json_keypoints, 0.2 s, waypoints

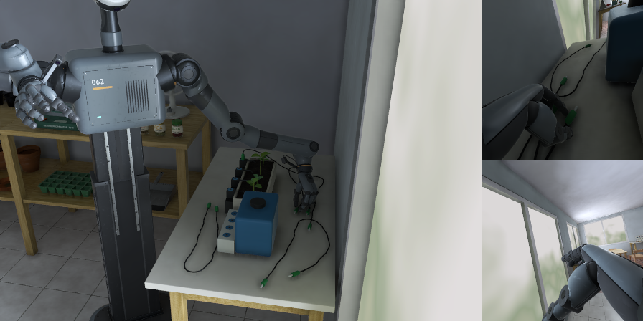R 505 -206 637, 72 51 -47, 69 -58 44, 96, tips 17 -13 122, 29 106 123, 6 107 125, -18 107 121. L 183 647 18, -2 -32 -95, -99 -11 5, 11, tips 16 -27 124, 25 -66 125, 6 -44 74, -13 -41 66. Base. Camera 1576 -243 997, -82 37 -43, 41 91 1
{"right": {"points": [418.4, -266.9, 693.3, 465.0, -172.9, 611.2, 545.0, -239.8, 661.9], "thumb": [16.8, -12.7, 121.9], "index": [29.1, 106.0, 123.5], "middle": [5.6, 107.0, 124.6], "ring": [-18.0, 106.8, 121.1]}, "left": {"points": [185.1, 685.6, 132.1, 167.9, 645.2, 19.3, 198.7, 648.8, 17.6], "thumb": [16.3, -27.1, 123.9], "index": [25.2, -65.6, 125.2], "middle": [5.6, -43.9, 74.4], "ring": [-13.2, -40.6, 66.2]}, "base": [0.0, 0.0, 0.000]}

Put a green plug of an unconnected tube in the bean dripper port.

{"right": {"points": [418.3, -267.3, 693.2, 464.9, -173.2, 611.1, 545.0, -240.1, 661.8]}, "left": {"points": [180.6, 691.8, 129.4, 167.6, 641.9, 20.0, 197.5, 649.2, 17.4], "thumb": [16.4, -26.9, 123.9], "index": [24.9, -65.8, 125.2], "ring": [-13.2, -40.6, 66.3]}}
